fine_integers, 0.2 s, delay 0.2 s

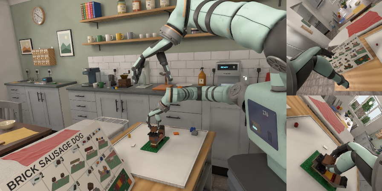R 486 -323 977, 0 0 -100, 91 -42 0, 26, tips 13 19 104, 20 58 106, 6 58 105. L 486 107 1300, 0 0 -100, -100 0 0, 81, tips 13 10 103, 18 -89 104, 3 -90 105. Base. Camera 494 699 1385, 4 -97 -22, -100 -3 -6
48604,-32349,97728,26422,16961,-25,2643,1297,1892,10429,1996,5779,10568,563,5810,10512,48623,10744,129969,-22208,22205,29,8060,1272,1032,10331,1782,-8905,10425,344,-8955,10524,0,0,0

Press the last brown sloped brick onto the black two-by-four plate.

48650,-32481,97601,26615,16675,-10,1196,1461,3581,9965,1893,4933,10372,517,4967,10222,48579,10710,129991,-22208,22210,41,8060,1272,1032,10332,1782,-8905,10425,344,-8955,10524,13,-4,1
